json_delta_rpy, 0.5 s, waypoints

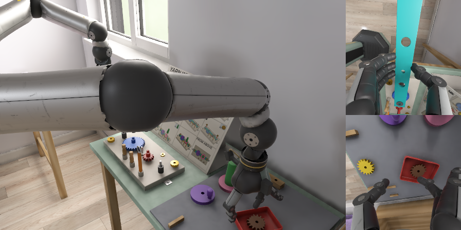R 616 -445 889, 1 1 -100, 100 0 1, 63, tips 0 -41 145, 23 101 131, 0 39 147, -23 101 131. L 494 284 915, -5 0 -100, 99 11 -5, 30, tips 0 24 145, 23 -23 146, 0 -23 146, -23 -23 146. Base. Camera 215 -770 1422, 45 76 -47, 86 -51 -1

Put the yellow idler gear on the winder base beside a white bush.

{"right": {"position": {"x": -59.9, "y": 7.8, "z": 0.7}, "rotation": {"roll": 0.0, "pitch": 0.3, "yaw": 21.3}, "grip": 0.51, "thumb": {"thumb_x": 0.0, "thumb_y": -0.8, "thumb_z": -0.1}, "index": {"index_x": 0.0, "index_y": 2.2, "index_z": -2.2}, "ring": {"ring_x": 0.0, "ring_y": 1.9, "ring_z": -2.0}}, "left": {"position": {"x": 0.1, "y": 0.3, "z": 0.1}, "grip": 0.12, "thumb": {"thumb_x": 0.0, "thumb_y": -23.1, "thumb_z": -9.0}, "index": {"index_x": 0.0, "index_y": 13.1, "index_z": -3.8}, "middle": {"middle_x": 0.0, "middle_y": 14.2, "middle_z": -4.7}, "ring": {"ring_x": 0.0, "ring_y": 14.7, "ring_z": -4.8}}, "base": {"forward": 0.2, "left": 0.0, "turn_left": 0.0}}
